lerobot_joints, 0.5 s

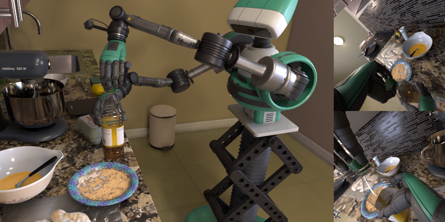R joints 58 14 -45 75 -114 43 -130, 622 107 145, -9 88 -47, 99 10 0, 69, tips 14 -3 125, 21 81 125, 4 81 126, -13 80 121, -27 79 109. L joints 117 1 -101 40 75 -111 100, 620 115 278, -1 1 -100, -32 -95 -1, 28, tips 15 -24 124, 21 -67 125, 4 -68 125, -12 -62 122, -28 -64 109. Torso joints 287. Camera 650 1053 611, -22 -88 -42, -98 22 5
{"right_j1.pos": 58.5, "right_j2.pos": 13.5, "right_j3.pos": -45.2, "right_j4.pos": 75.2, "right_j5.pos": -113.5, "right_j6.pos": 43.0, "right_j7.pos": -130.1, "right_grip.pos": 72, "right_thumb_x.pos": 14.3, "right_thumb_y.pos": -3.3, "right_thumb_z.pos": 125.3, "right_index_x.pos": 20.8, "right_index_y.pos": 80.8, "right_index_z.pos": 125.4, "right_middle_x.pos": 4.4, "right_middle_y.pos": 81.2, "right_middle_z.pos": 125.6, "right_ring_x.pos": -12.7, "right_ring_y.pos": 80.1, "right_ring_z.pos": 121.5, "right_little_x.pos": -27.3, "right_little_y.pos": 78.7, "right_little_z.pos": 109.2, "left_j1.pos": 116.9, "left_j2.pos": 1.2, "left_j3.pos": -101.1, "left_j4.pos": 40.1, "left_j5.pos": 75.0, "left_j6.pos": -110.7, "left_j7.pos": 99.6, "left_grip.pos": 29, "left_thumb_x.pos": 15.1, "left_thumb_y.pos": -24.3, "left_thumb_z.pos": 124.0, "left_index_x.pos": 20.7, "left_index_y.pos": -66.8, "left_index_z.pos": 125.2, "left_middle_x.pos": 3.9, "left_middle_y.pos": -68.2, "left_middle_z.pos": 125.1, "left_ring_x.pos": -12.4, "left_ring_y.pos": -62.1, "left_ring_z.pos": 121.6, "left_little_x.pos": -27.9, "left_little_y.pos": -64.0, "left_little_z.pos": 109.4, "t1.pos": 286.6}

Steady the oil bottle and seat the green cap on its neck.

{"right_j1.pos": 58.5, "right_j2.pos": 13.3, "right_j3.pos": -45.3, "right_j4.pos": 74.9, "right_j5.pos": -113.6, "right_j6.pos": 42.9, "right_j7.pos": -130.2, "right_grip.pos": 56, "right_thumb_x.pos": 12.8, "right_thumb_y.pos": 16.2, "right_thumb_z.pos": 127.5, "right_index_x.pos": 20.1, "right_index_y.pos": 64.3, "right_index_z.pos": 122.5, "right_middle_x.pos": 4.8, "right_middle_y.pos": 73.3, "right_middle_z.pos": 124.3, "right_ring_x.pos": -12.3, "right_ring_y.pos": 75.7, "right_ring_z.pos": 121.3, "right_little_x.pos": -27.3, "right_little_y.pos": 78.5, "right_little_z.pos": 109.3, "left_j1.pos": 117.3, "left_j2.pos": 5.3, "left_j3.pos": -100.3, "left_j4.pos": 47.1, "left_j5.pos": 74.6, "left_j6.pos": -108.2, "left_j7.pos": 97.6, "left_grip.pos": 14, "left_thumb_x.pos": 17.3, "left_thumb_y.pos": -49.3, "left_thumb_z.pos": 116.0, "left_index_x.pos": 20.0, "left_index_y.pos": -52.1, "left_index_z.pos": 120.5, "left_middle_x.pos": 4.7, "left_middle_y.pos": -58.5, "left_middle_z.pos": 121.5, "left_ring_x.pos": -12.4, "left_ring_y.pos": -62.7, "left_ring_z.pos": 121.7, "left_little_x.pos": -27.8, "left_little_y.pos": -64.6, "left_little_z.pos": 109.4, "t1.pos": 286.4}
